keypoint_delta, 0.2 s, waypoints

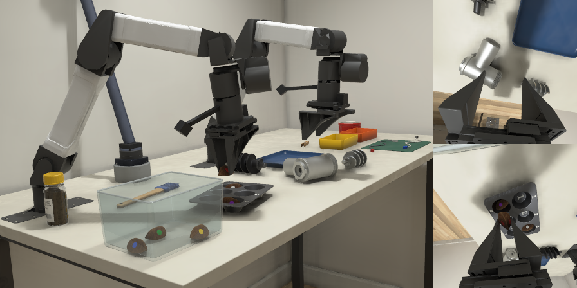R 9 211 1001, 11 98 13, -81 1 59, 23. L 247 192 1319, -5 100 3, 62 1 78, 75. Camera 301, -1 16 99, 100 5 0

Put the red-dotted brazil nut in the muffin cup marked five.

R522516526494501505501500499 L500500500
